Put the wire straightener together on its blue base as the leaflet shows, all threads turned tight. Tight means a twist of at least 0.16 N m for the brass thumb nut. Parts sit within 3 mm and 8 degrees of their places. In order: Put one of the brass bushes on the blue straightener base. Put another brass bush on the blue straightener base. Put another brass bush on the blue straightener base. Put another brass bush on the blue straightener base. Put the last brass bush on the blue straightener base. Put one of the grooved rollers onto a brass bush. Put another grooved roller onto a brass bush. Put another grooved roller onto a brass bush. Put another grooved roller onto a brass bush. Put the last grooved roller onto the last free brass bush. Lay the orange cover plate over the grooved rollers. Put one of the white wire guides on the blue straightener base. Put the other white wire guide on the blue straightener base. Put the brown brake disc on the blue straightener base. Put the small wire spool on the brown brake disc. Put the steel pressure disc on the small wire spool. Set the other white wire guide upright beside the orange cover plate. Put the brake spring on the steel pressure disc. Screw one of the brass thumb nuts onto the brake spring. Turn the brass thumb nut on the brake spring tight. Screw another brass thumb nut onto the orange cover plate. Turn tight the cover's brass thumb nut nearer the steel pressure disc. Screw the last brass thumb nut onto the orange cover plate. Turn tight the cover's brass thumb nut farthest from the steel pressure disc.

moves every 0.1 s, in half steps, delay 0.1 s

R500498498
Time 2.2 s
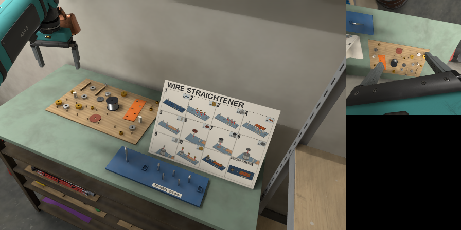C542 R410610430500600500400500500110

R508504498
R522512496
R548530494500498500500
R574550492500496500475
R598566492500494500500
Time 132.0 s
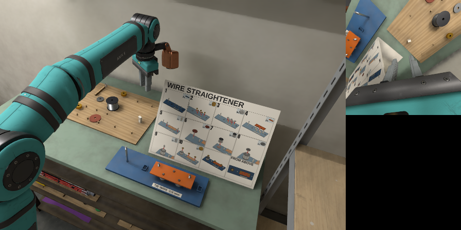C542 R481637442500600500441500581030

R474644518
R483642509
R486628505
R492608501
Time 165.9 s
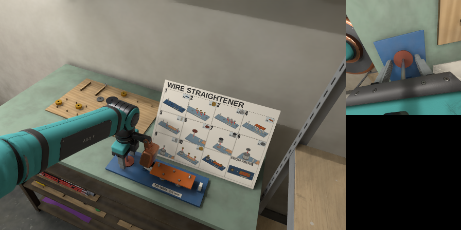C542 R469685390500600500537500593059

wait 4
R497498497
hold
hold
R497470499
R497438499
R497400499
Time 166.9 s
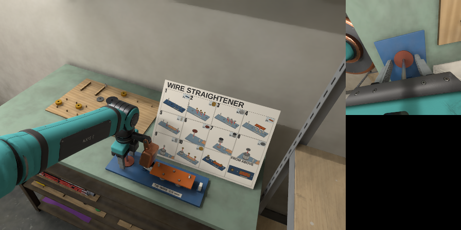C542 R469685390500600500537500593059

R498380501
R493386516
R485406538
R472438574
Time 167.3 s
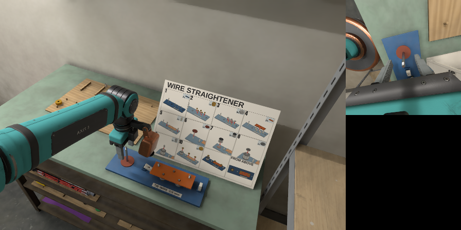C542 R468669391500600500538500593059

R459464607500500500506
R452484632
R446498643500500500512
R445506646
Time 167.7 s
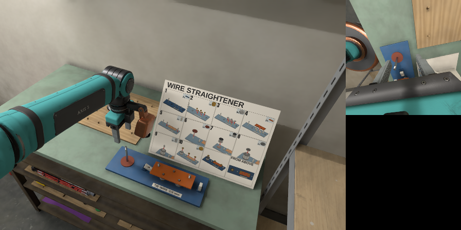C542 R464661404500600500538500593065

R444510648
R444514648
R444514648
R444516648
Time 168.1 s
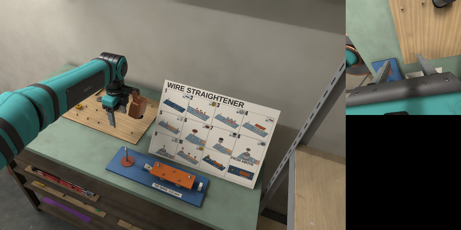C542 R455662427500600499538500593071

R444516648
R445520646
R449522640
R453528623
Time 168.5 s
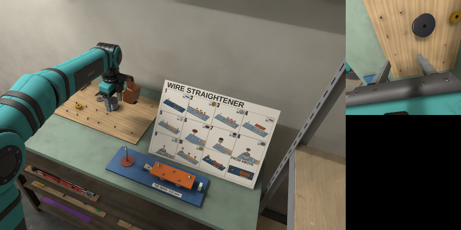C542 R447665450500600499538500593071

R462530602
R471532572
R481530544
R490520523
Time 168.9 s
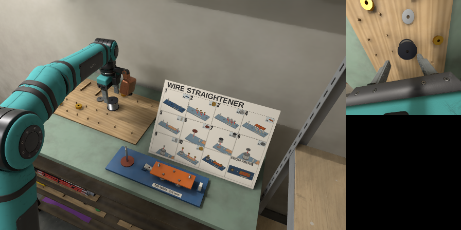C542 R441670467500600499538500593071

R495510509
hold
hold
hold
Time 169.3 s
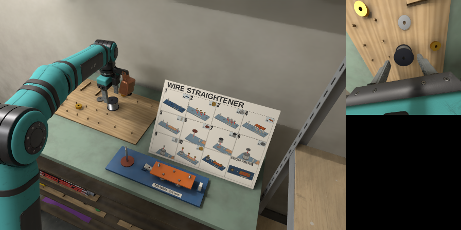C542 R440673470500600500538500593071

R499514498
R500532500
R500548500
R500556500
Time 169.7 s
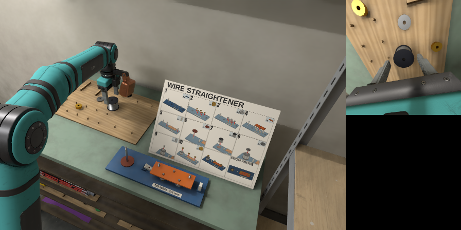C542 R440675470500600500538500593071

R499554498
R499548498
R498538496
R499526498
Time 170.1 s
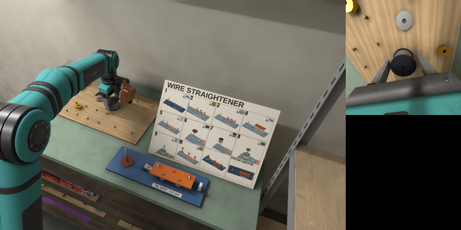C542 R440684470500600500538500593071

hold
hold
R499500498
R499498498500500500477
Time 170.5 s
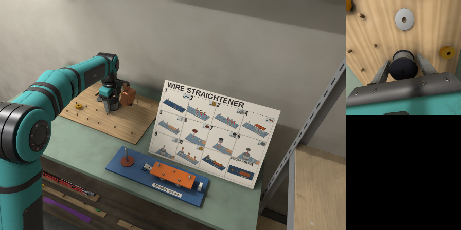C542 R440687470500600500538500593071

hold
hold
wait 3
R503476490
R506454478
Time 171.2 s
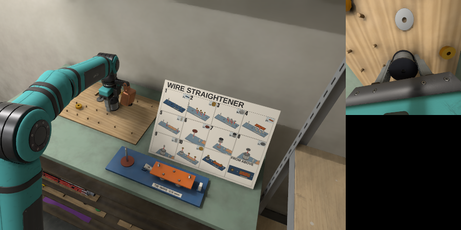C542 R440687470500600500538500593058

R518434448
R528426415
R537430390
R542436375
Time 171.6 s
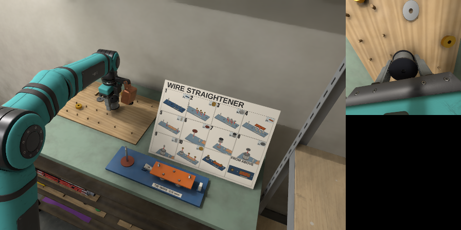C542 R443679462500600500538500593058

R546446369
R547454365
R548456362
R546458363
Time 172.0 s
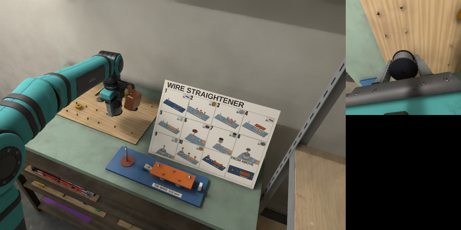C542 R450671443500600500538500593058

R548458362
R548458362
R548458362
R548460362
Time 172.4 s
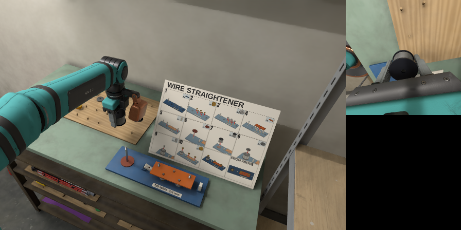C542 R457665422500600500538500593058

R547464365
R545470370
R539480383
R532490403
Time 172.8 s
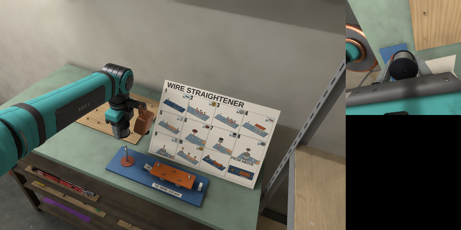C542 R464660402500600500538500593058

R523504428
R515510453
R508510473
hold
